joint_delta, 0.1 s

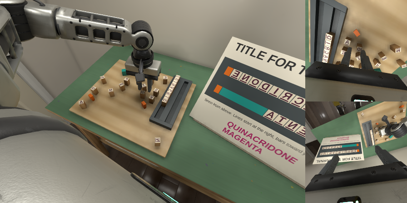R joints 142 0 -112 64 -35 98 -123, 402 28 463, 0 0 -100, 0 100 0, 110. L joints 82 59 -99 109 81 -76 66, 410 262 78, 0 0 -100, -27 96 0, 28. Torso joints 432. Base. Head 32 53. Camera 103 39 496, 51 31 -80, 52 -85 0

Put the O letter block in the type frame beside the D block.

L493511499494496507494500 E500500
